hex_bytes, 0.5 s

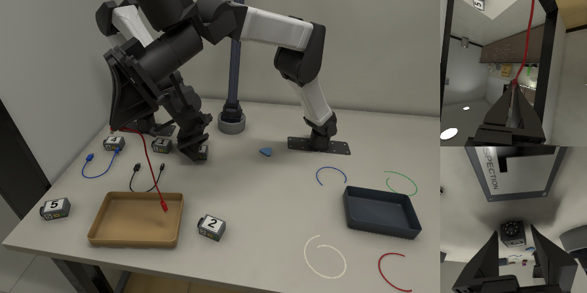R -81 548 649, 51 86 -5, 10 1 100, 65. L -178 259 382, -77 42 -48, 51 -6 -86, 7. Camera 565, 0 63 78, 100 0 0

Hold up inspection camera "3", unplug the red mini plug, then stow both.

80080080080080080022F800800800800800800FFF
